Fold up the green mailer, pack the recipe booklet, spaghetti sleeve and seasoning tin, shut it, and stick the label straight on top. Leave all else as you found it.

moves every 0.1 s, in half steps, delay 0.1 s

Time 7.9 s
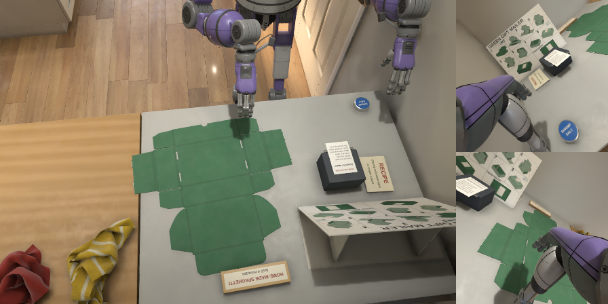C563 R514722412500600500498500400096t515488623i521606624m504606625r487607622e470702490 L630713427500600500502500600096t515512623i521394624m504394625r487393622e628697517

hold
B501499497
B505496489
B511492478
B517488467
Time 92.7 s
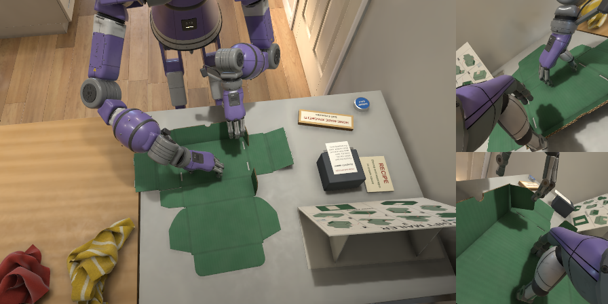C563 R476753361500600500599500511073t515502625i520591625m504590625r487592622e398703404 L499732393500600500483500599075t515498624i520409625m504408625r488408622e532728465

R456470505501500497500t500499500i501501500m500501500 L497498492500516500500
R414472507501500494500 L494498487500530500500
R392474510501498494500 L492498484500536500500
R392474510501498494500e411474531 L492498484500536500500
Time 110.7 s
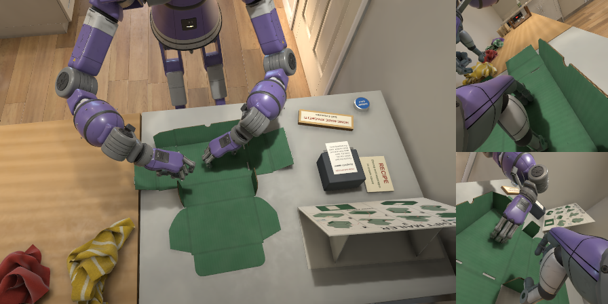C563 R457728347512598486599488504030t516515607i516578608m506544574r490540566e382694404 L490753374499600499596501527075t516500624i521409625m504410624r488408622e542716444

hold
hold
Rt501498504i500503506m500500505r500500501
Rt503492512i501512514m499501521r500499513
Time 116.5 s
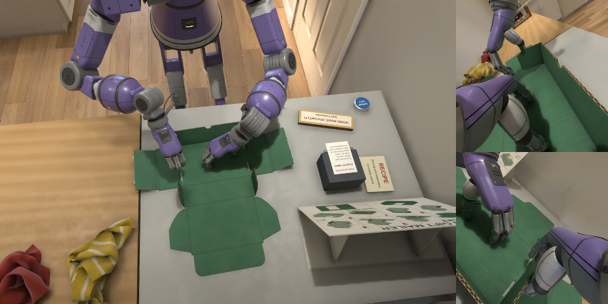C563 R456744369503600493544493411047t514515624i521577625m504577625r488577622e376710425 L490753374499600499596501527075t516500624i521409625m505410624r488408622e542716444

R521502503
R487502499504500502500
R453504494507502503500
R434504490509502503500t501501501
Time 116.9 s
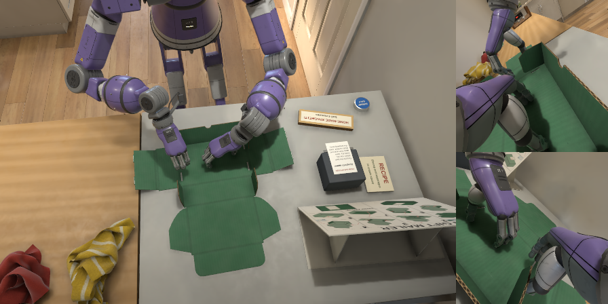C563 R456744369502600495544495410045t515517624i521577625m504577625r488577622e377711424 L490753374499600499596501527075t516500624i521409625m505410624r488408622e542716444

R429502493509502503500
R415498505507504503500
R405496518503504501500t500500499e413434539
R422494538500504500500
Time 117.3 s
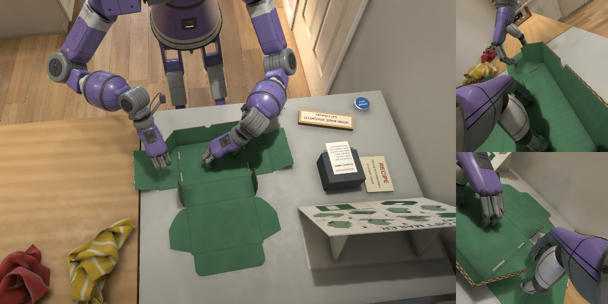C563 R436744371500600500542500409044t516518625i521577625m504577625r488577622e361699431 L490753374499600499596501527075t516500624i521409625m505410624r488408622e542716444

R449496550
R465498556501502502500
R473500553503504501500
R493504552
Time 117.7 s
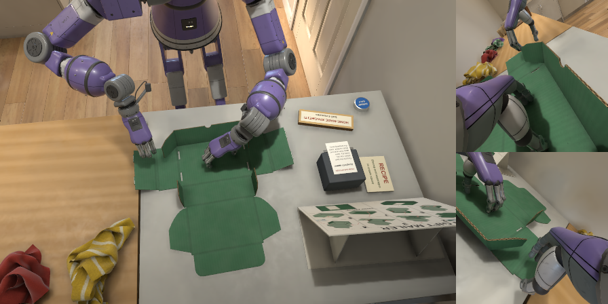C563 R428743381500600499540499408045t515517624i521577625m504577625r488577622e352691437 L490753374499600499596501527075t516500624i521409625m505410624r488408622e542716444

R520504542500504500500
R556498516500506500500
R583490492503506501500
R587486484501508502500
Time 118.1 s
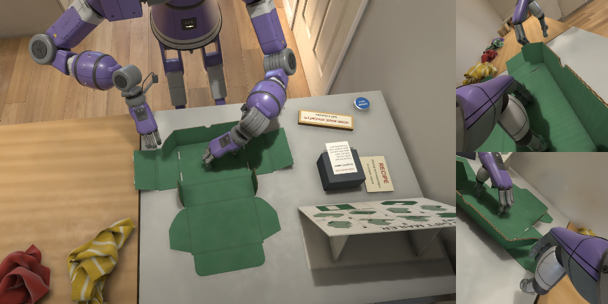C563 R438742388500600500536500407045t515517624i521577625m504577625r488577622e358700438 L490753374499600499596501527075t516500624i521409625m505410624r488408622e542716444

R576490489501510502500t500502500i500497500m500497500r500498500
R564496499500514500500t500503500m500499500e578554474
R556500506500514500500t500508499i500495499m500498499r500495500
R549504506500512500500t500513498i500494499m500496499
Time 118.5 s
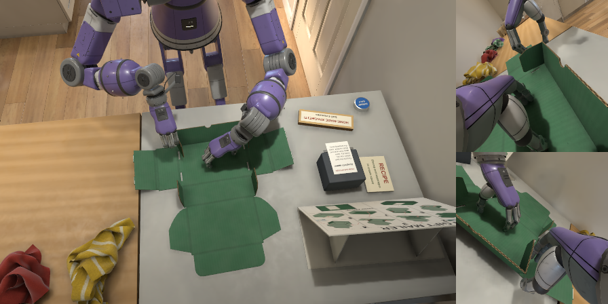C563 R450740387500600500528500404040t516519624i521574625m504576625r488575622e372711432 L490753374499600499596501527075t516500624i521409625m505410624r488408622e542716444

R543510501500510500500t500509499r500495500
R534512497500508500500t501509498i500495499
R527514494500508500500t501506499i500496499m500498500
R523512492500510500500t501503500i500497500m500497500r500497500
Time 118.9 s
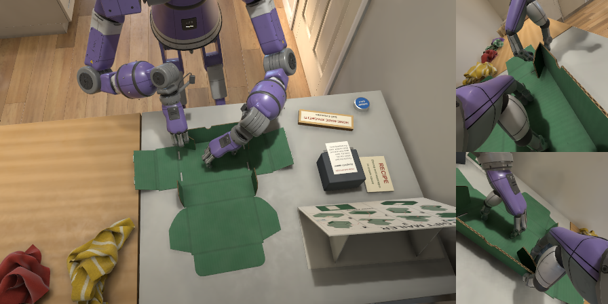C563 R459742388500600499520500402025t515530622i520567624m504571624r488569622e385719431 L490753374499600499596501527075t516500624i521409625m505410624r488408622e542716444

R518510491502510499500t500498501i500500501m500498500r500496500
R512506492t500499501i500500501
Rt500502500i501499500m500499500r500497500
hold
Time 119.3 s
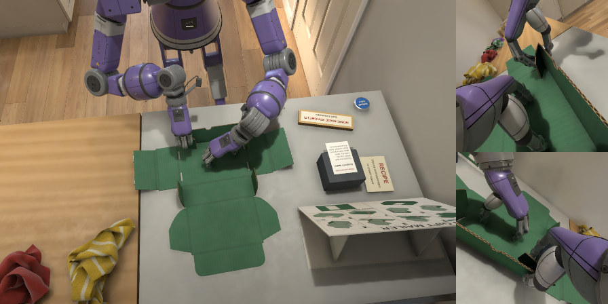C563 R462743387500600500516500401026t515528624i521567625m504569624r488565622e389720430 L490753374499600499596501527075t516500624i521409625m505410624r488408622e542716444

Rt501504499i500498499m500498500r500498500
Ri500498500
Rt501503500i500499500
Rt500501500m500501500r500501500
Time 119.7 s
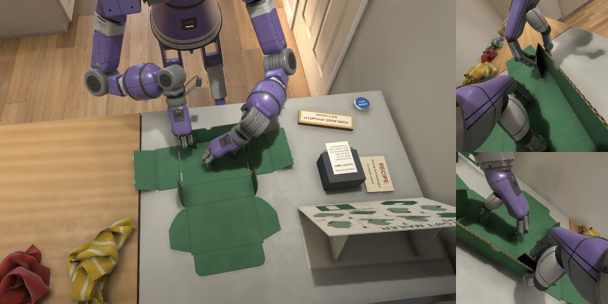C563 R462743387500600500516500401023t515529623i521566625m504567624r488564622e389720430 L490753374499600499596501527075t516500624i521409625m505410624r488408622e542716444

Rt500499500i500501500m500502500
Rt500498500i500502500m500503500r500502500
Rt500497500i500503500m500503500r500503500
Rt500497500i500503500m500503500r500504500
Rt500493500i500506500m500506500r500507500
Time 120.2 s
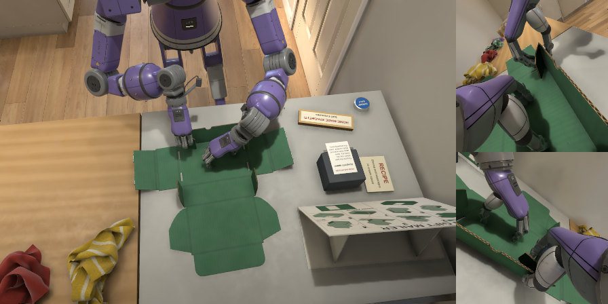C563 R462743387500600500516500401030t515525624i521569625m504571624r488566622e389720430 L490753374499600499596501527075t516500624i521409625m505410624r488408622e542716444

Rt500486500i500513500m500511501r500516500
Rt500483501i500520500m500515501r500517500
Rt500483501i500524499m500516501r500518499
Rt500489500i500518498m500510500
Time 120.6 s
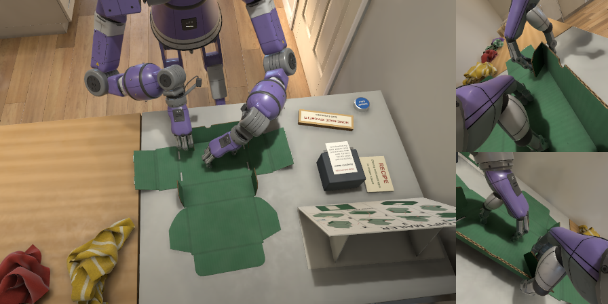C563 R462743387500600500516500401061t515510625i521587625m504585625r488584622e389720430 L490753374499600499596501527075t516500624i521409625m505410624r488408622e542716444

Ri500503500
Ri500495501r500502500
Ri500493501
R501498497
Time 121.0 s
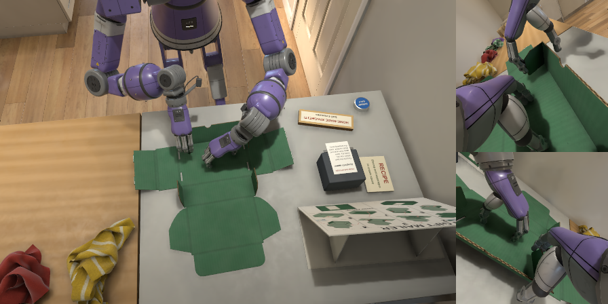C563 R462743387500600500516500401077t515502624i521595625m504592625r488592621e389720430 L490753374499600499596501527075t516500624i521409625m505410624r488408622e542716444

R501480497i500496501
R500462496
R501450497i500499500
R501452497i500501500
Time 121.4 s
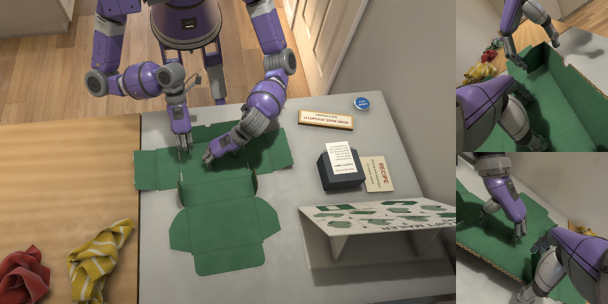C563 R461738387500600500516500401075t515502624i521591626m504592625r488592621e391720428 L490753374499600499596501527075t516500624i521409625m505410624r488408622e542716444

R502470496
hold
R501500497
hold
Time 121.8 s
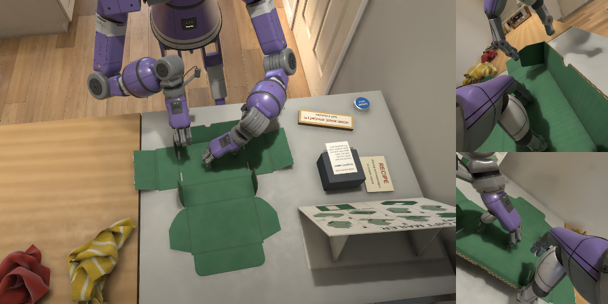C563 R462732387500600500516500401075t515502624i521592626m504592625r488592621e392719426 L490753374499600499596501527075t516500624i521409625m505410624r488408622e542716444

hold
R495498477498484501500t500502500m500498500r500498500e479482485
R488492460497470502500t500508500i500494500m500493500r500492500e457470478
R485490450497462502500t500512500i500489500m500488500r500488500
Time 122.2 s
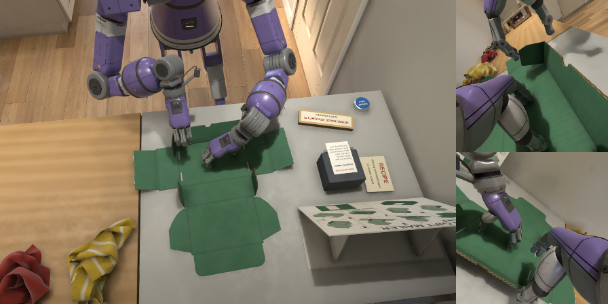C563 R461731385499600499523499403074t515503624i521592626m504591625r488591621e388716423 L490753374500600499596501527075t516500624i521409625m505410624r488408622e542716444

R486490452497462502500t500512500i500490500m500488500r500488500
R486488452497462502500t500511500i500489500m500488500r500488500
R486488452498462501500t500510500i500489500m500489500r500489500
R487490454498464501500t500509500i500490500m500495500r500495500
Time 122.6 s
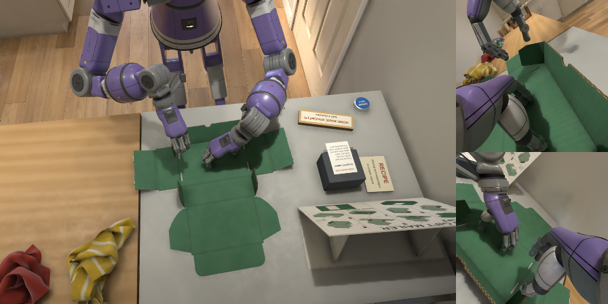C563 R458729376498600497546498411048t515516624i521580626m504577625r488577622e381711420 L490753374499600499596501527075t516500624i521409625m505410624r488408622e542716444

R486490452497462502500t500502500m500496500r500496500
R486490452497462502500t500503500
R486492452498462501500t500502499i500497499
R490494454498464501500t500501500i500499500
